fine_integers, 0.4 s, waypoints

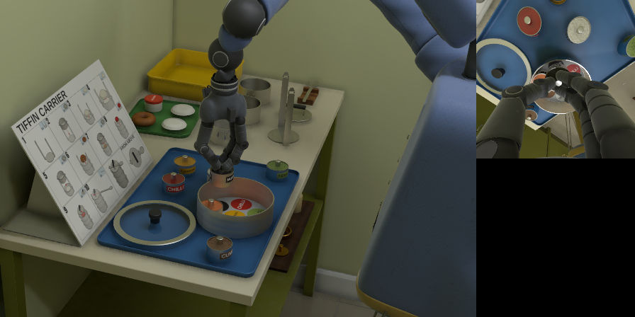R 576 12 133, 0 0 -100, -54 -84 0, 0, tips 0 -11 177, 15 10 178, -15 9 178. Camera -228 1413 1011, 42 -77 -47, -86 -50 6
57616,1187,13329,30124,-8794,-63,0,0,-1119,17655,1517,961,17824,-1517,881,17837

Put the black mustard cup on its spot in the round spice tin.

57719,1272,10410,30119,-8800,-68,0,0,-814,17544,1517,693,17730,-1517,611,17742
